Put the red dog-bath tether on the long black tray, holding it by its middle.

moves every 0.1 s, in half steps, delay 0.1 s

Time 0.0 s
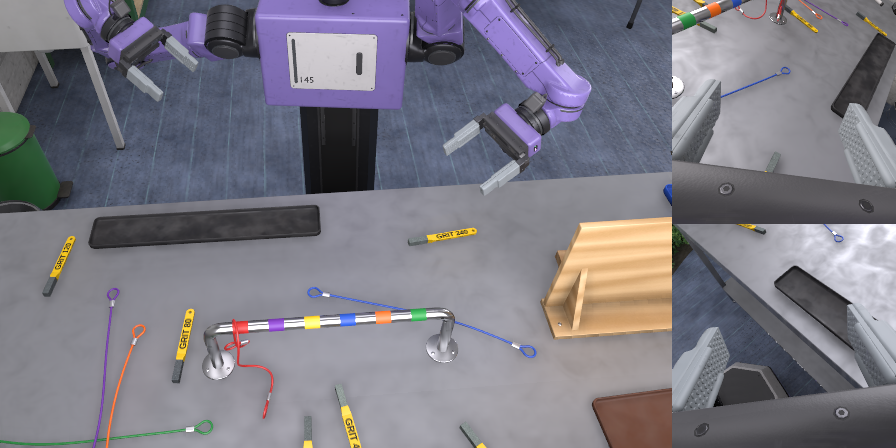C549 R422671487574552458448505415094e368703566 L556680434420539455447486584094e545621510

hold
B500500505
B501500517
B501500533
R503500497 L504502499 B502500548
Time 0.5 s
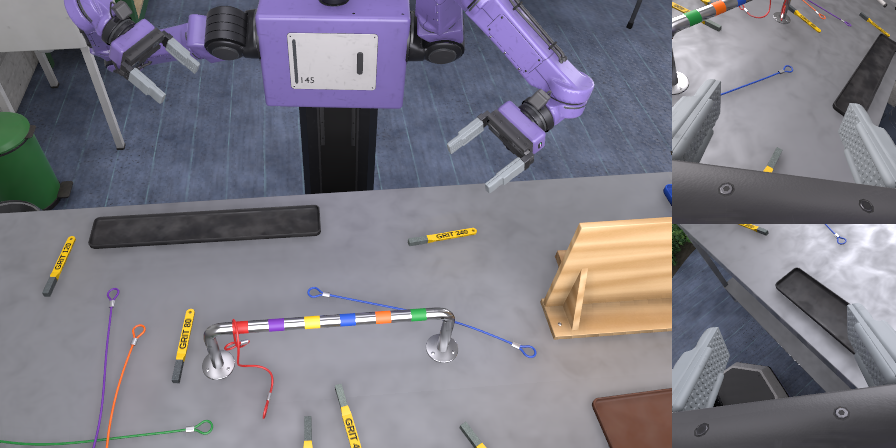C549 R425671485576552460451505413094e368703563 L560680436421539453444487582094e546621511

B503500560
R504500499 L506500502 B503500567
B503500570
B503500568
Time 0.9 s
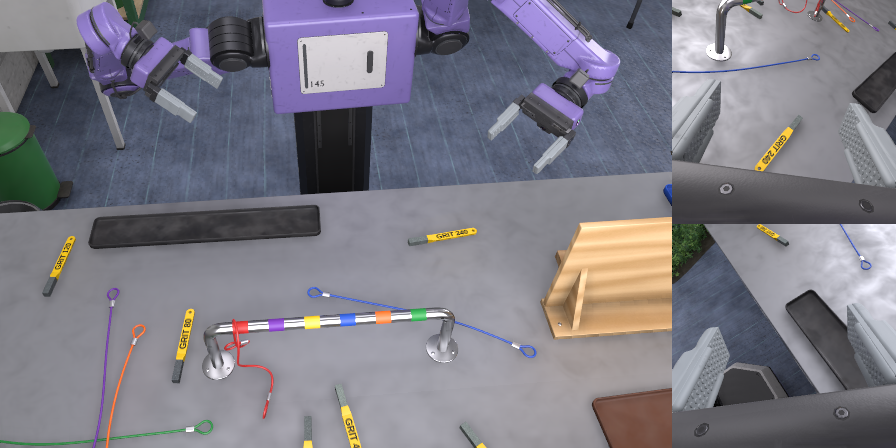C549 R441671471581552475468505406094e370703540 L583680448431539439430486570094e555621518

B502500562
B502500552
B502500538
L496500499 B501500522
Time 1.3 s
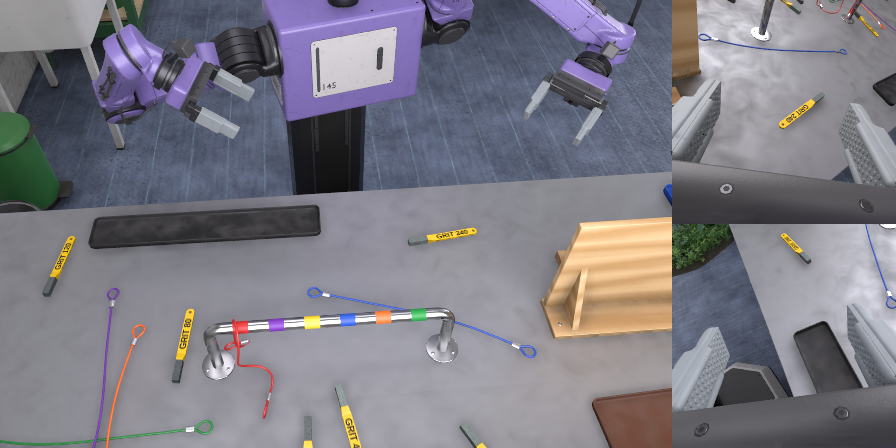C549 R459671462585552489485505401094e378703516 L602680464443539428419486557094e563620529

R496500499
L494498498
hold
hold
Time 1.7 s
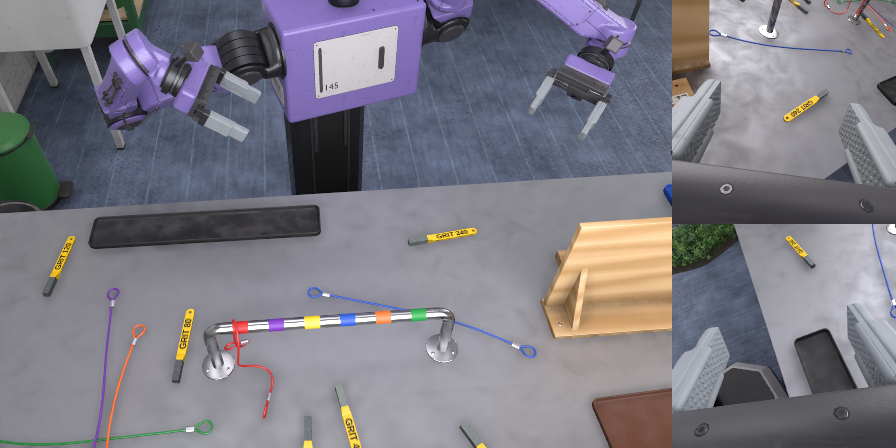C549 R461671461585552491487505401094e380703511 L604680466444539427418487555094e564620531

hold
hold
L500500500
hold
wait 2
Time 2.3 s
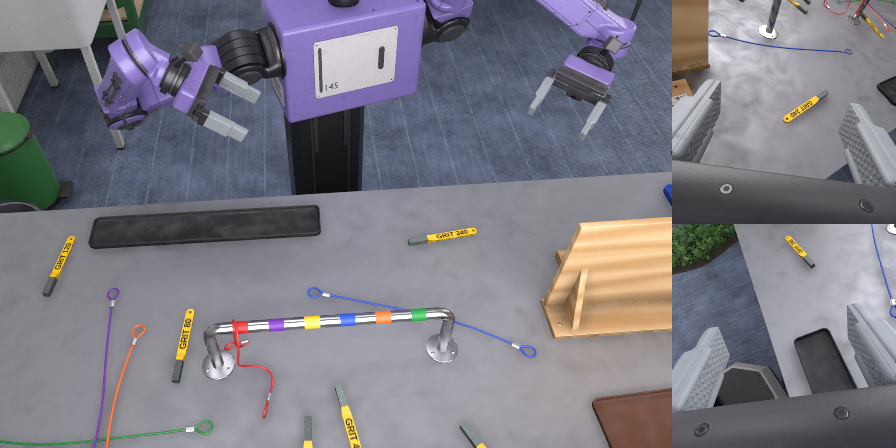C549 R461671461585552491487505401094e380703511 L604680466444539427418486555094e564620531

R502506473501512502496
R501510446505524506490
R503516420506534508500
R503520405508540509495
R503522397507544510500
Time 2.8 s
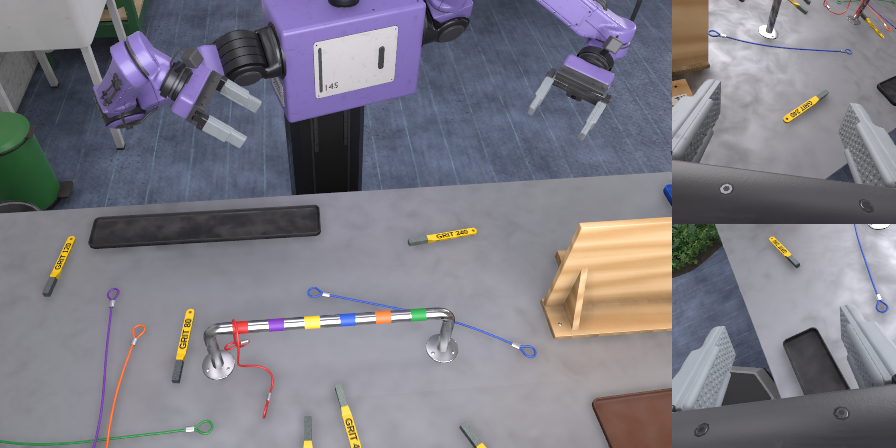C549 R461672454583554485478506403084e379701510 L604680466444539427418486555094e564620531

R502522392507548510495
R500520392507548510500
R500522392507548510494
R500522394507548510500
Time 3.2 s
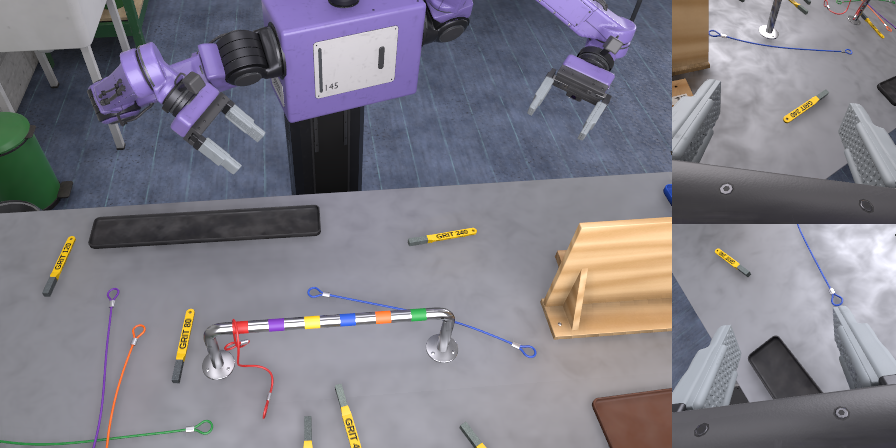C549 R462675438574560469455509411074e379695506 L604680466444539427418486555094e564620531

R500522394507548510495
R500522394507548510500
R498522393507548510495
R497522395507548510500
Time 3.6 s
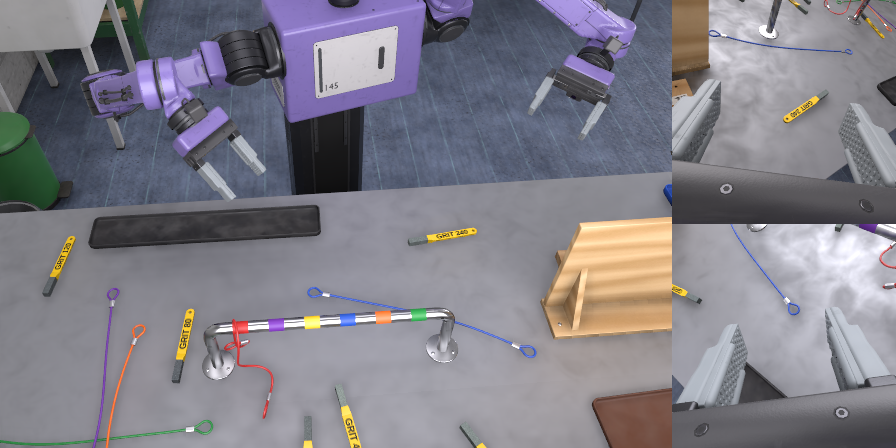C549 R462679421560566455434510426063e380686499 L604680466444539427418486555094e564620531

R497522395507548512494
R499520396507548512500
R499522398507548512495
R499520398505548510500
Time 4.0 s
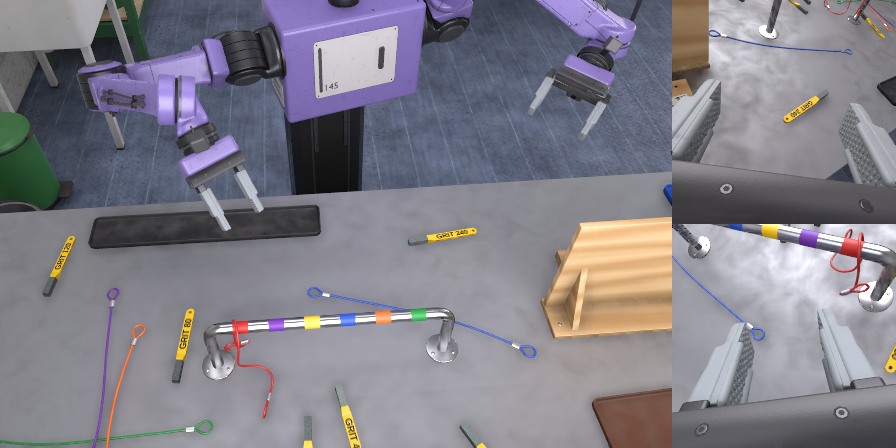C549 R462683403541572444415508448047e386672489 L604680466444539427418487555094e564620531

R497522395505548510495
R497522391505546510500
R498526387507546510496
R500528394507544510500
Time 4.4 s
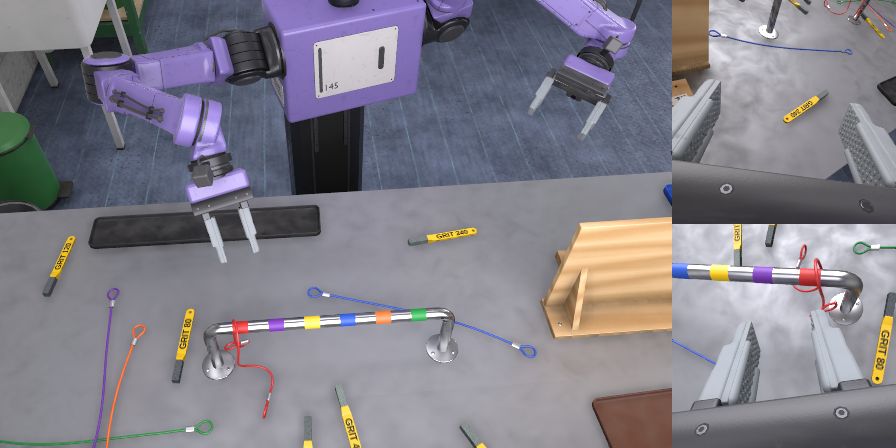C549 R461686389524576439405505468042e393664482 L604680466444539427418487555094e564620531

R501528404505540510500
R501530419502528507500
R501530434
R500524456
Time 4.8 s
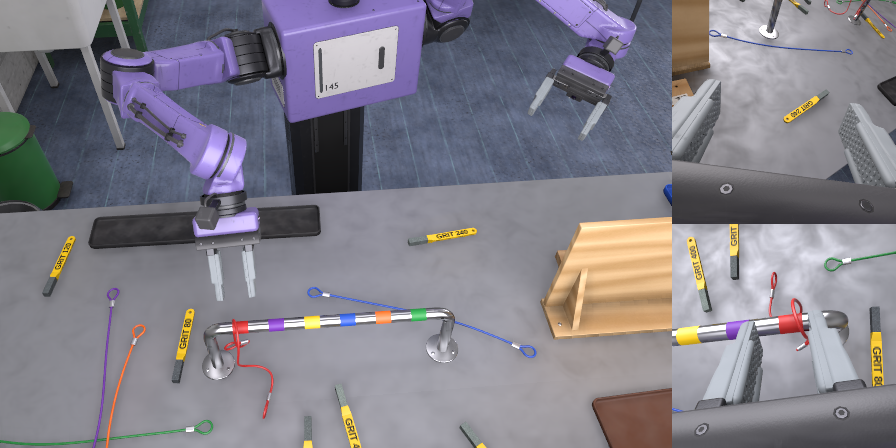C549 R461690373507579439401501489038e406657472 L604680466444539427418486555094e564620531

hold
R501506490
hold
hold
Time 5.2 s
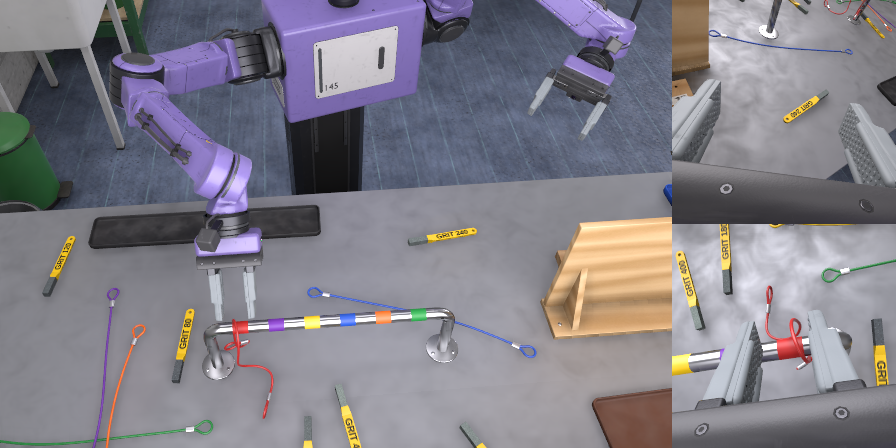C549 R461694367505579439400500492038e410658469 L604680466444539427418486555094e564620531

R500500500
R500504500500500500493
R497520495
R497538489500500500491
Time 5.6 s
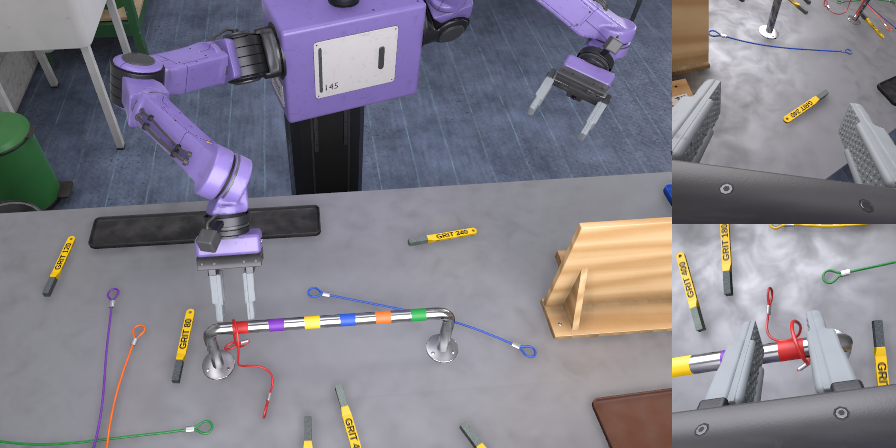C549 R462694367505579439400500492031e410658469 L604680466444539427418486555094e564620531

R497550482
R498554479
R501550475
R502546473500500500496
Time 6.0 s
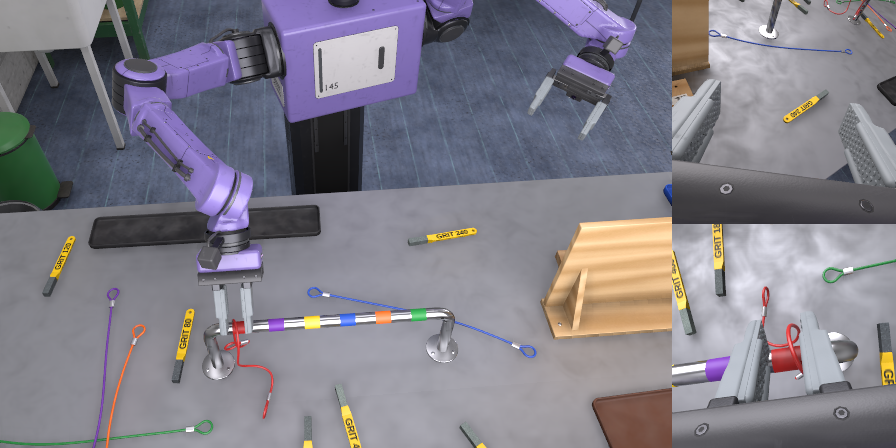C549 R461702364505579439400500492027e411661467 L604680466444539427418486555094e564620531

R503542474
R503538476
R501528482
hold
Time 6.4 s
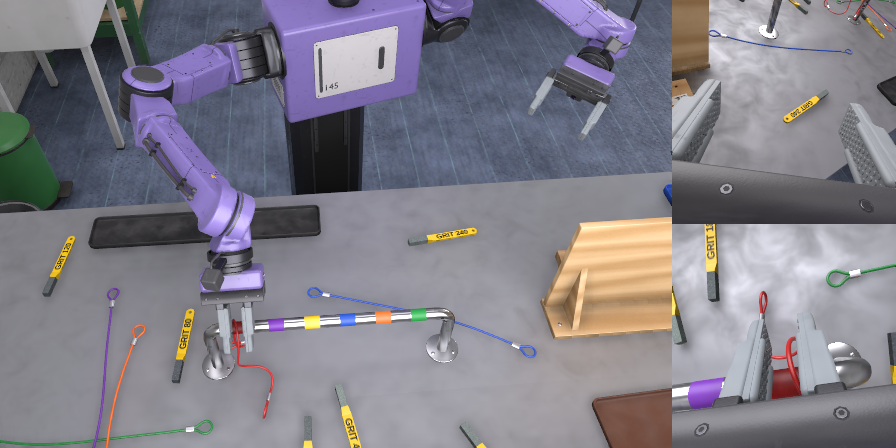C549 R461708360505579439400500492023e414663465 L604680466444539427418486555094e564620531

hold
R500500500500500500477
hold
hold
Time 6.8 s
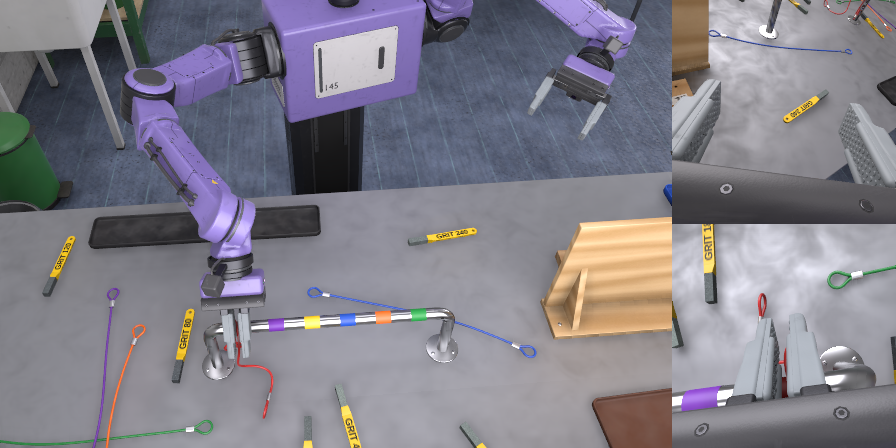C549 R462709360505579439400500492007e414663464 L604680466444539427418486555094e564620531

hold
hold
hold
hold
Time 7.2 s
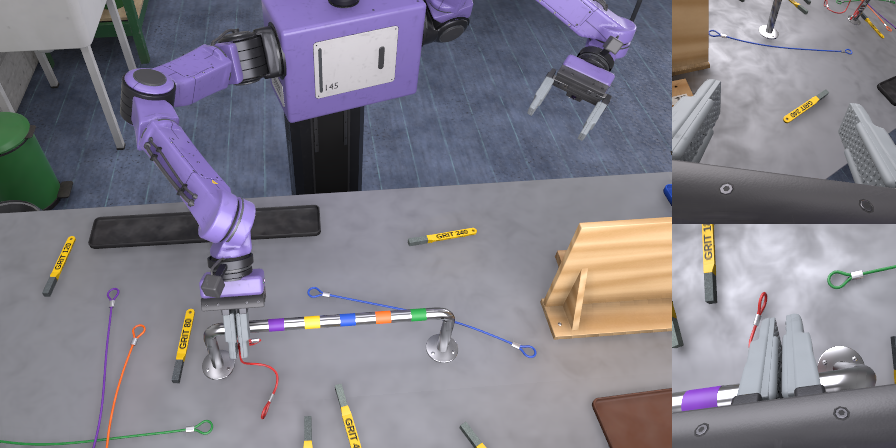C549 R462709360505579439400500492007e414663464 L604680466444539427418486555094e564620531

hold
hold
R499474502
R499446502
R499410504
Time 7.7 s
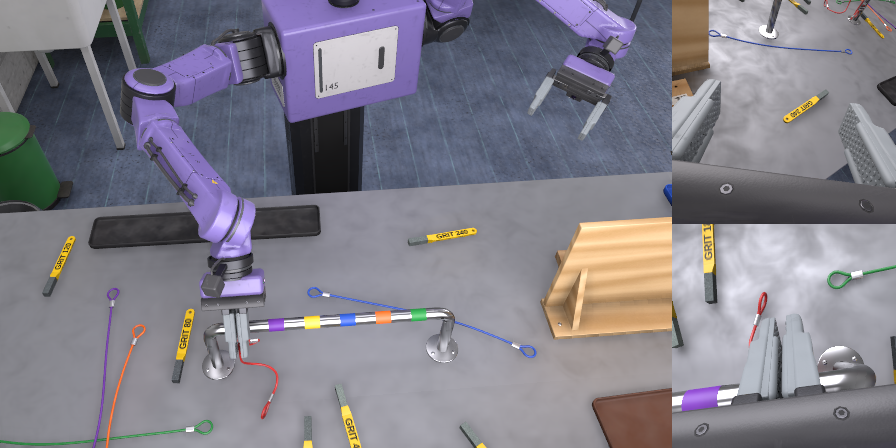C549 R461709360505579439400500492007e414663464 L604680466444539427418486555094e564620531

R500386506
R501370504
R501362502
R501360502
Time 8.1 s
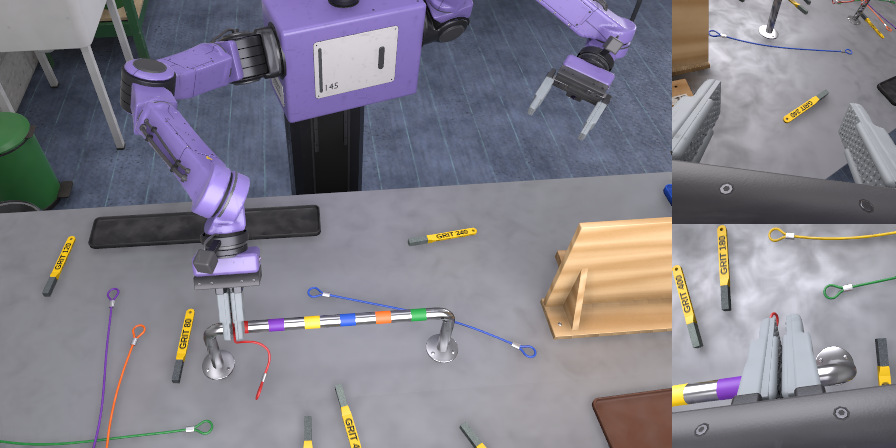C549 R461693360505579439400500492007e416658466 L604680466444539427418486555094e564620531

R502362507
R500382529504498493500
R500408556510496486500
R496444591517492478500
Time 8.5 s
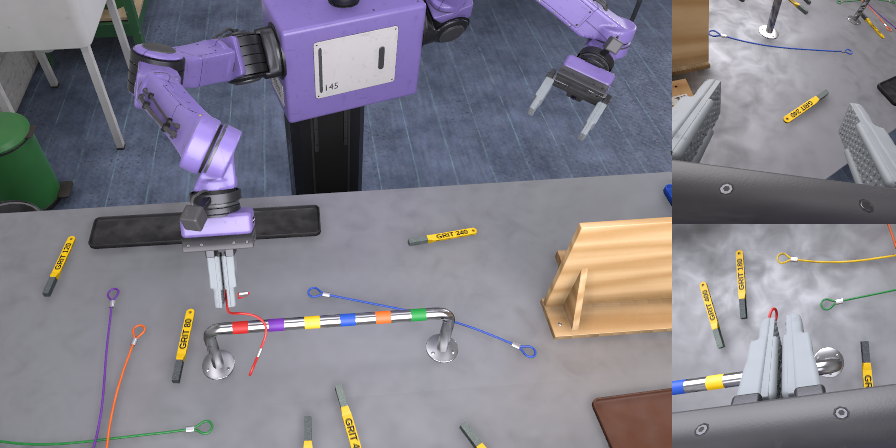C549 R462672361506579439400501491007e421650467 L604680466444539427418486555094e564620531

R497476618523490471500
R496500636528488469500
R495516644529488465500
R493530644531486465500
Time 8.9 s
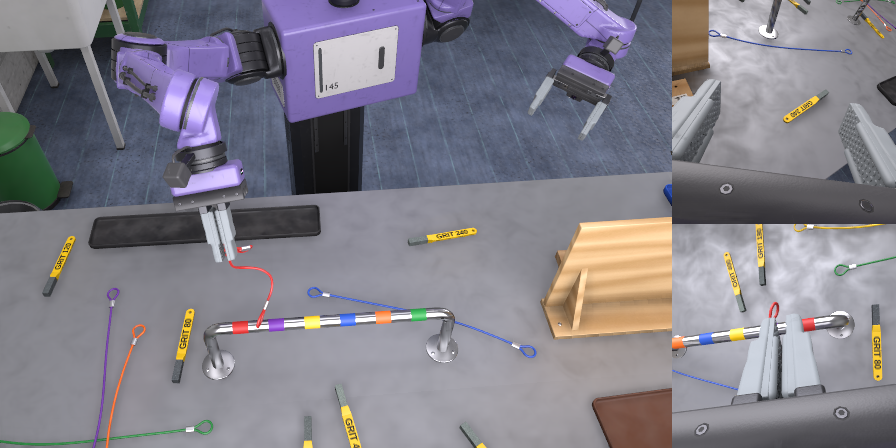C549 R461665377519583448402515488007e410649473 L604680466444539427418486555094e564620531

R491542643532486463500
R489556636532486463500
R487568632532486463500
R485574629531486465500
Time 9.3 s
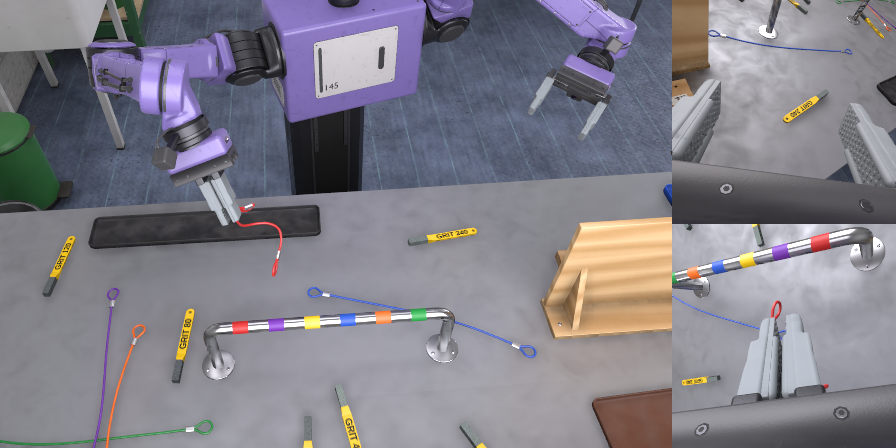C549 R460671399538584462408536485007e395659482 L604680466444539427418486555094e564620531

R484578627531486465500
R484578625529488465500
R484578625529488465500
R483576622529488465500
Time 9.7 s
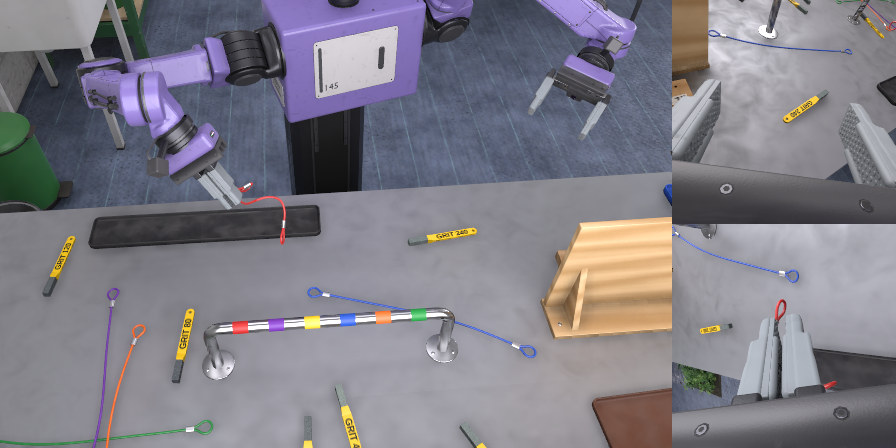C549 R457684421558579480419557487007e382680495 L604680466444539427418486555094e564620531

R484574618528486467500e475608586
R487564602525488472500
R489550582519490476500
R493532554
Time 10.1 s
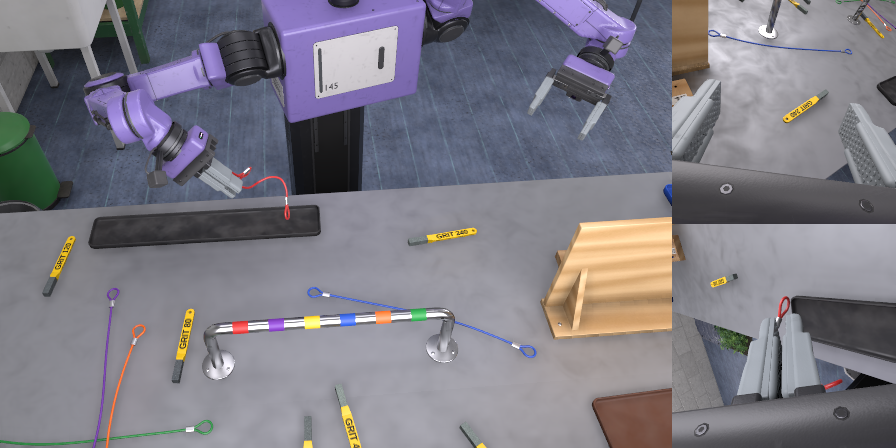C549 R454695438572569494431571491007e378696508 L604680466444539427418486555094e564621531

hold
hold
hold
R501502502502500501500
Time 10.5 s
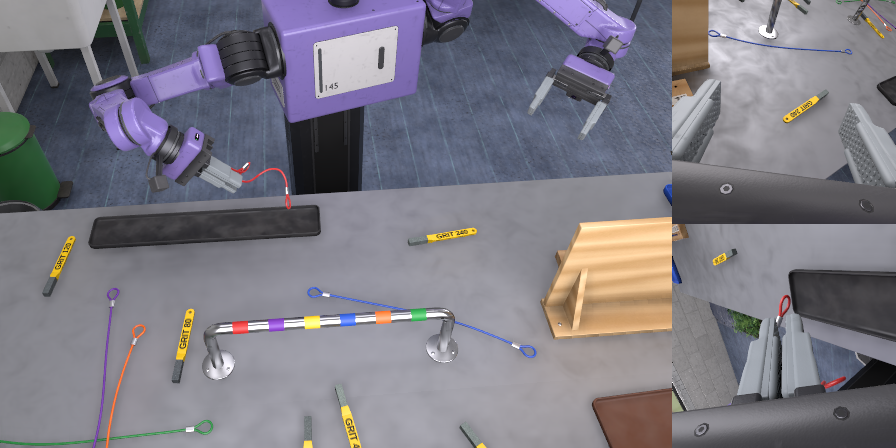C549 R453697443575566498434575492007e378699511 L604680466444539427418486555094e564621531

hold
hold
hold
R497524503498500499500
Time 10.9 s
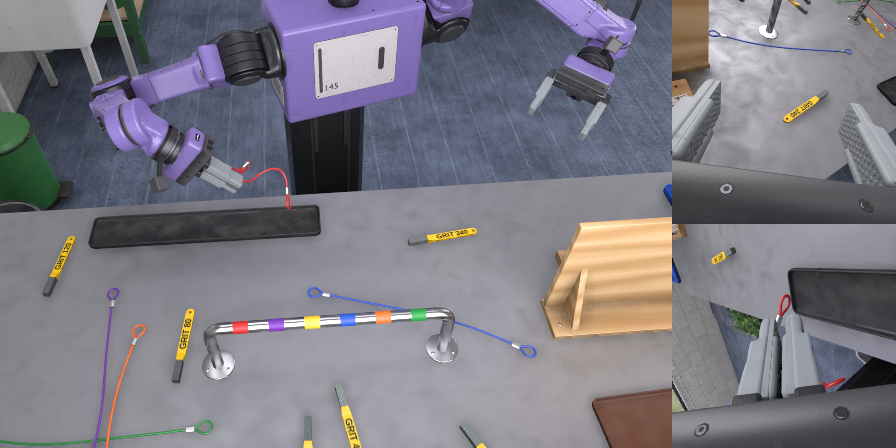C549 R453698443575566499434575493007e378699511 L604680466444539427418486555094e564621531

R494550505494498500500
R492572498492498500500
R491578487490500499500
R494576471
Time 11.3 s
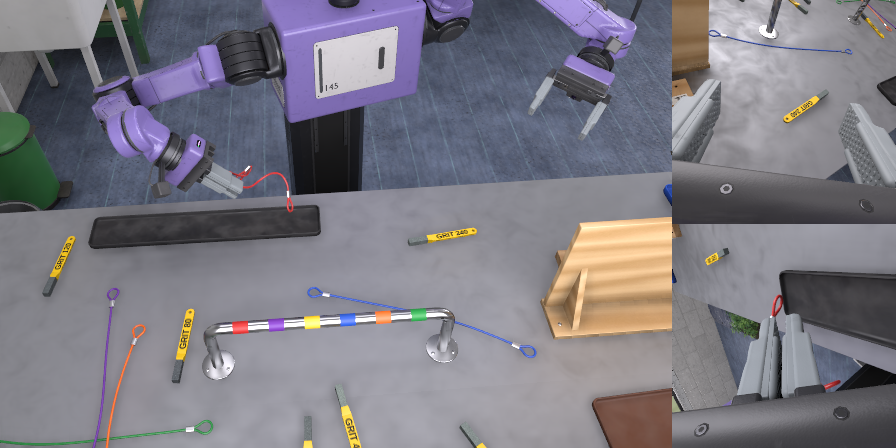C549 R453705443575566498434575490007e378702515 L604680466444539427418486555094e564621531

R493568458496502501500
R483560464498504501500
R471554477
R460550495496506499500
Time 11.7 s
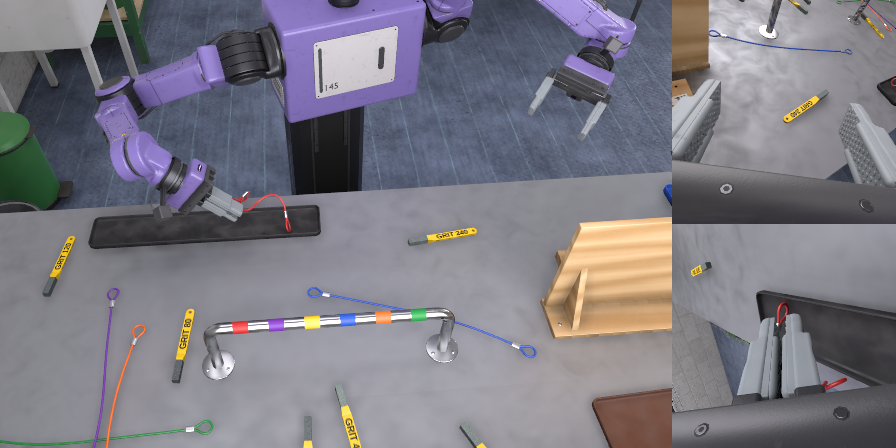C549 R451715438575566496434574489007e379702515 L604680466444539427418486555094e564621531

R455546505
R452540513498504499500
R451534519499504502500
R450526523499504502500
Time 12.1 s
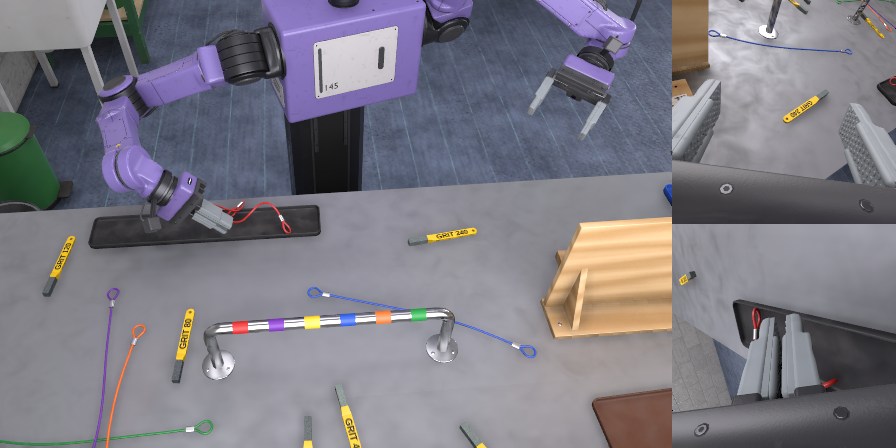C549 R445722438575565493434575489007e379706520 L604680466444539427418486555094e564621531

R448520527
R450516529500502500500
R453514526500502500500
R465510519
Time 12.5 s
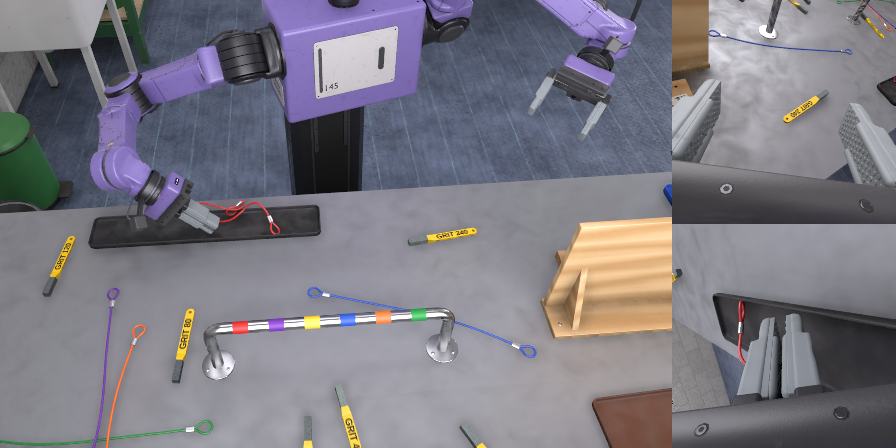C549 R436726442575565491434574490007e380709529 L604680466444539427418486555094e564621531

hold
R493502504500500500500
hold
hold
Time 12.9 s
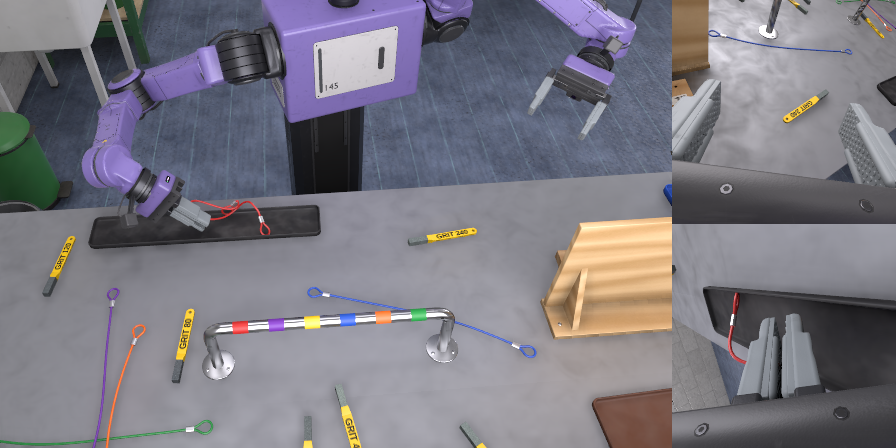C549 R433727444575565490434574491007e380709531 L604680466444539427418486555094e564621531

hold
R499500502500500500510
hold
hold
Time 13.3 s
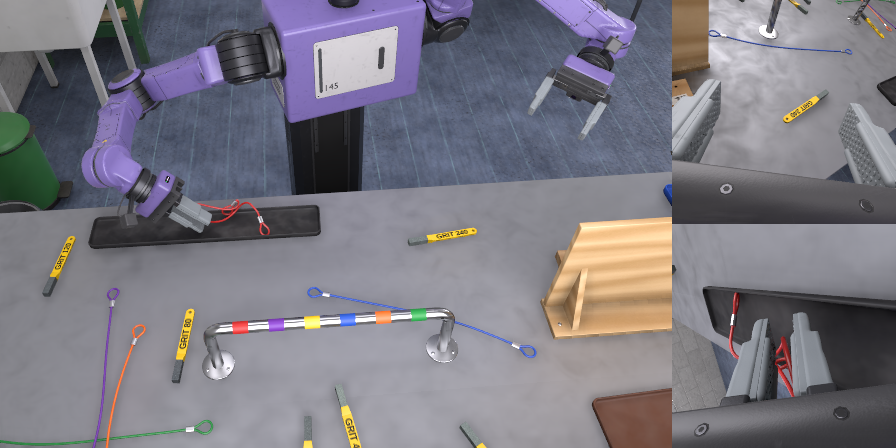C549 R433727444575565490434574491017e380709531 L604680466444539427418486555094e564621531

hold
R489496501499500502505
R470490504
R450484506501500504507
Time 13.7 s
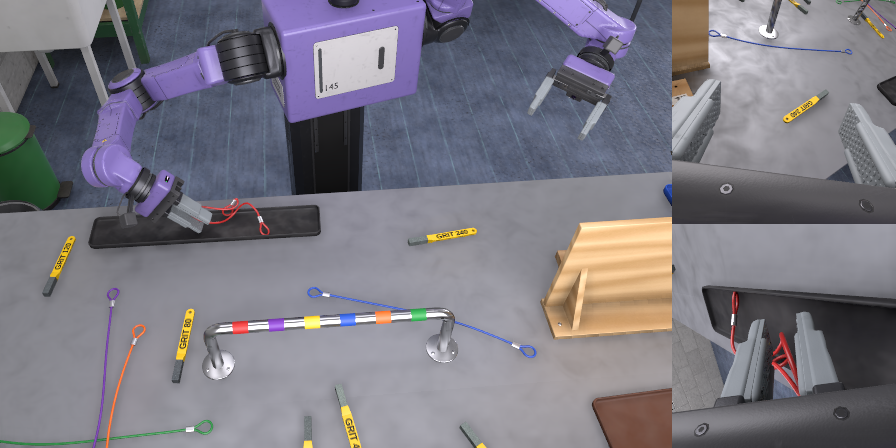C549 R432727444575566490434574490022e380709531 L604680466444539427418486555094e564621531

R439480509500500506500
R437466509502500509512
R437448509502500509500
R441422508502500509516
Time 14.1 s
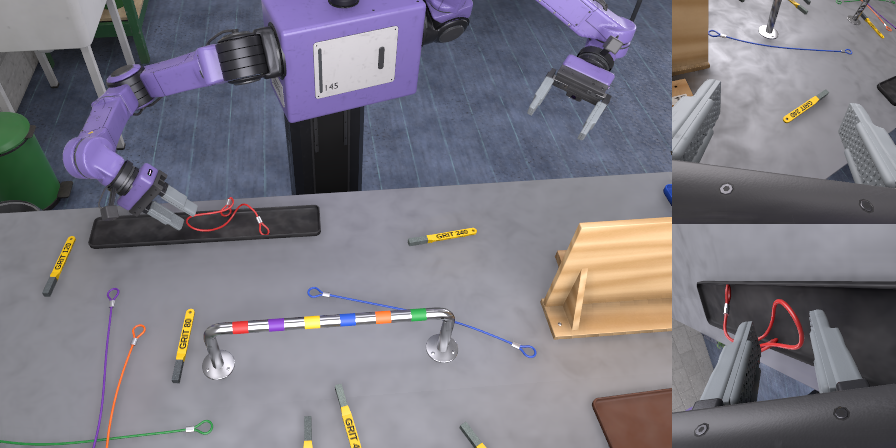C549 R423723445573568490431572491041e379707532 L604680466444539427418486555094e564621531

R441400508503500511500
R448394508503500511509
R457402506501498511500
R469426506
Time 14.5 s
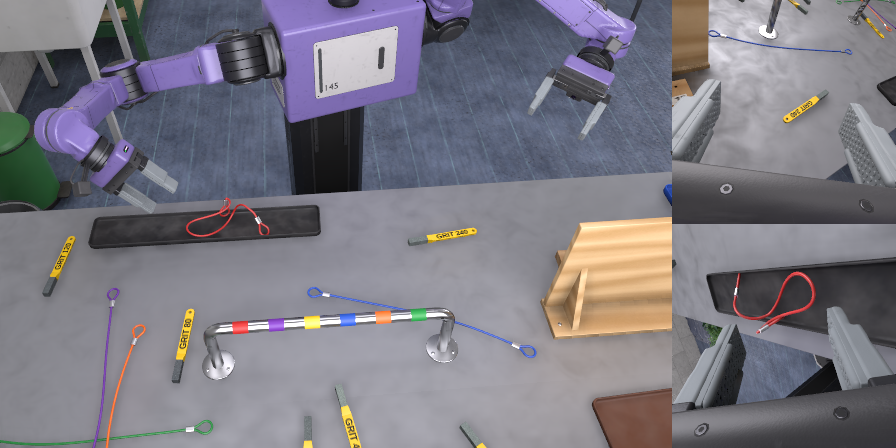C549 R412707447568573491427568492066e377699529 L604680466444539427418486555094e564621531

R482456503501498504500
R491480502
hold
hold
